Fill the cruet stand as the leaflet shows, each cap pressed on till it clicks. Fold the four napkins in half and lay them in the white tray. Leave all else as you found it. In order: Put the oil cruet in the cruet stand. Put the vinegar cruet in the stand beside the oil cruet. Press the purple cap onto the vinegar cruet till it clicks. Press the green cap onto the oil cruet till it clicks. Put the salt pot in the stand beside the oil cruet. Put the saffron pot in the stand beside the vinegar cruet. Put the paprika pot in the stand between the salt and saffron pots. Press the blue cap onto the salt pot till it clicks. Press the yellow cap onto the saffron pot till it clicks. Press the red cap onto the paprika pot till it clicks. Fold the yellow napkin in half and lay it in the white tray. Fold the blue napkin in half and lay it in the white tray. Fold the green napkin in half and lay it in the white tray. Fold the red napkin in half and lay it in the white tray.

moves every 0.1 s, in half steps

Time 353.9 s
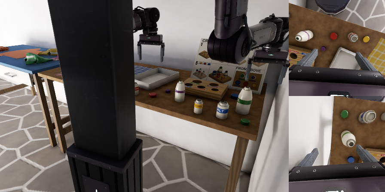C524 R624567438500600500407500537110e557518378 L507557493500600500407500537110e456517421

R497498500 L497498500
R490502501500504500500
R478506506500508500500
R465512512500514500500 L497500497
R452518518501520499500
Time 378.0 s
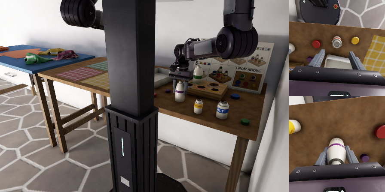C524 R545596475500600500416500554046e567519391 L485572497500600500416500555070e445498421

R499500497502500501490
R498500499500500500490
hold
hold
hold
hold
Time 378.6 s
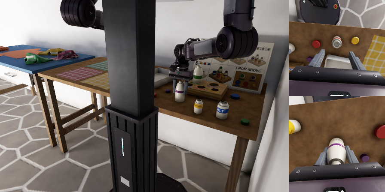C524 R545596475500600500416500554046e567519391 L485572497500600500416500555070e445498421

R501482498
R506460502
R514440507
R526430511
R548450519499500502500
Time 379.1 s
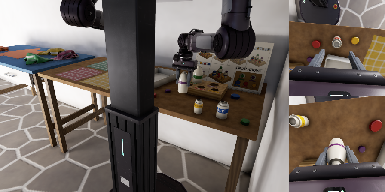C524 R550583477500600500416500554046e564519389 L485572497500600500416500555070e445498421

R570476529
R578492532500500500500
R579496533
R580498531
R579496533
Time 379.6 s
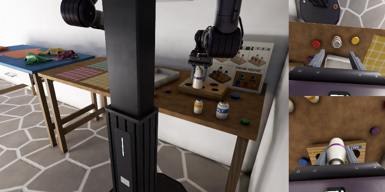C524 R572582487499600500416499554046e560520397 L485572497500600500416500555070e445498421

R578496532
R577496533
R573498543
R567498551
R560498558
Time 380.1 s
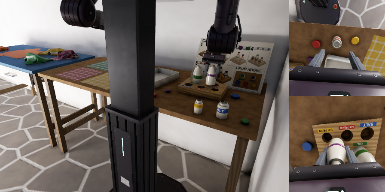C524 R592582499499600500416499554046e565519412 L485572497500600500416500555070e445498421

R554502559
R536510542
R520516521
R505514506
R500510500
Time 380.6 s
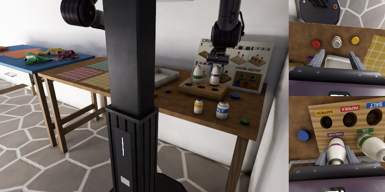C524 R599585508499600500416499554046e572516423 L485572497500600500416500555070e444498421

hold
R499500497
hold
hold
R499500497
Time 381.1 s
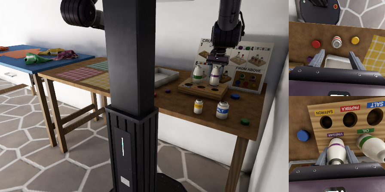C524 R599586508499600500416499554046e572516423 L485572497500600500416500555070e445498421

R499500497
R501504498
R501508498
R499510497
R498508499
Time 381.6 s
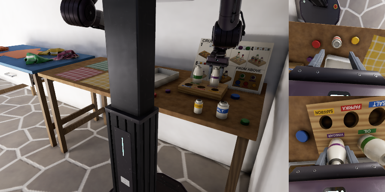C524 R599588507499600500416499554046e572516423 L485572497500600500416500555070e445498421

R498504499
R499500497
hold
hold
R498506499
R498512499
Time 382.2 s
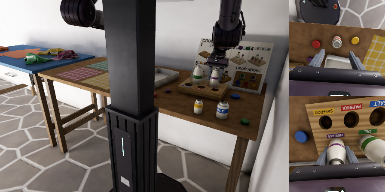C524 R599590507499600500416499554046e573516424 L485572497500600500416500555070e445498421

R501514498
R501514498e513496506
R498510499
R499506497
hold
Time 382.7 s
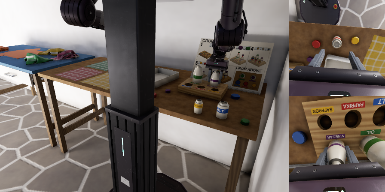C524 R599593508500600500416500554046e575515424 L485572497500600500416500555070e445498421

hold
hold
R498502499500500500522
R499500497
R499498497
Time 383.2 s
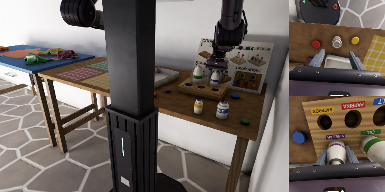C524 R599593508500600500416500554046e575515424 L485572497500600500416500555070e445498421

hold
hold
hold
hold
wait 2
R498486499
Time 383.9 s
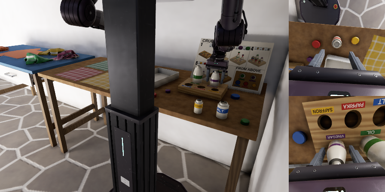C524 R599593507500600500416500554068e575515424 L485572497500600500416500555070e445498421

R498468499
R499452497
R499440497
R495436497
R488440496
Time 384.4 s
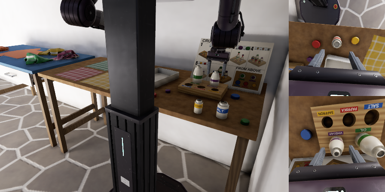C524 R599579507500600500416500554068e571517423 L485572497500600500416500555070e445498421

R487450498
R488466499
R491484499
R497494498
hold
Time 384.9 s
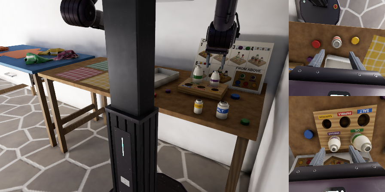C524 R596572507500600500416500554068e568517423 L485572497500600500416500555070e445498421

hold
R484500489500500500482
R466502479
R446504470
R431506462
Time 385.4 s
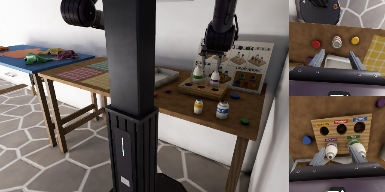C524 R587572503500600500416500554061e564518418 L485572497500600500416500555070e445498421

R425510465
R423512474
R423514485
R420516496
R419518505
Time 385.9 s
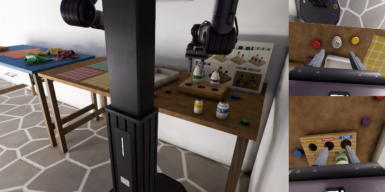C524 R565576498500600500416500554050e561520409 L485572497500600500416500555070e445498421

R418518506
R419518508
R419518508
R419518508
R422522507
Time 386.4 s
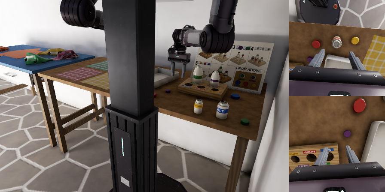C524 R543582501500600500416500554050e560519412 L485572497500600500416500555070e445498421

R435538509
R451554508
R469550506
R484540501
R494520501
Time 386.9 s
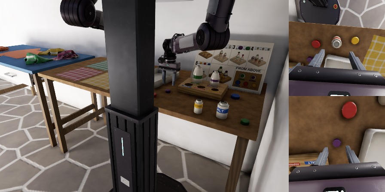C524 R533595503500600500416500554050e559518419 L485572497500600500416500555070e445498421

R499504497
hold
hold
R499510497
R498522496
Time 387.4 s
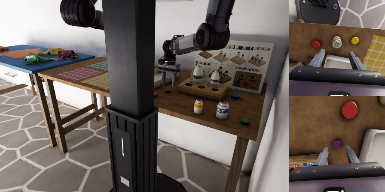C524 R533596503500600500416500554050e559518419 L485572497500600500416500555070e445498421

R497530493
R497534493
R499530494
R499520497
R499514497502500501500e507498507
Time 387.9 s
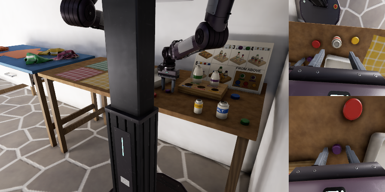C524 R532604502500600500416500554050e558517421 L485572497500600500416500555070e445498421

R499508497e509498508
R501504498
hold
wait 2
R499498497500500500460
R499498497500500500460
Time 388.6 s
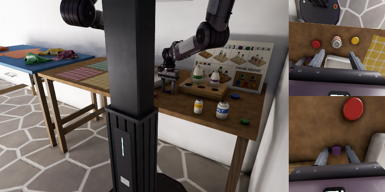C524 R532605502500600500416500554050e559517422 L485572497500600500416500555070e445498421

R499498497500500500460
hold
R501500498500500500460
hold
hold
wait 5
